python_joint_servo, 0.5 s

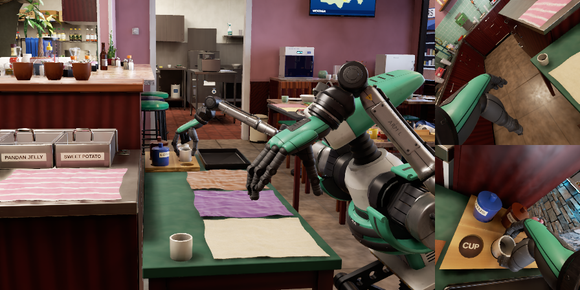R joints 133 77 -79 47 82 -75 -11, 582 -708 50, 1 1 -100, 93 -35 0, 40, tips 15 17 124, 24 73 126, 6 71 125, -10 43 56, -22 42 51. L joints 146 81 -66 111 95 -105 30, 480 357 195, 1 0 -100, -100 0 -1, 96, tips 15 12 123, 21 -106 124, 4 -106 125, -13 -107 122, -28 -104 102. Torso joints 29. Base. Camera 715 1188 432, -13 -97 -18, -99 13 2
right.servo_j([2.324, 1.336, -1.376, 0.818, 1.429, -1.307, -0.190])
right.gripper.move(0.040)
right.move_thumb(0.015, 0.017, 0.124)
right.move_index(0.024, 0.073, 0.126)
right.move_middle(0.006, 0.071, 0.125)
right.move_ring(-0.010, 0.043, 0.056)
right.move_little(-0.022, 0.042, 0.051)
left.servo_j([2.554, 1.422, -1.153, 1.941, 1.650, -1.828, 0.527])
left.gripper.move(0.096)
left.move_thumb(0.015, 0.012, 0.123)
left.move_index(0.021, -0.106, 0.124)
left.move_middle(0.004, -0.106, 0.125)
left.move_ring(-0.013, -0.107, 0.122)
left.move_little(-0.028, -0.104, 0.102)
torso.move(0.029)
base.move(0.000, 0.000, 0.000)

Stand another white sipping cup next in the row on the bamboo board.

right.servo_j([2.300, 1.350, -1.377, 0.835, 1.442, -1.288, -0.185])
right.gripper.move(0.026)
right.move_thumb(0.016, 0.032, 0.122)
right.move_index(0.023, 0.067, 0.124)
right.move_middle(0.006, 0.064, 0.123)
right.move_little(-0.021, 0.042, 0.051)
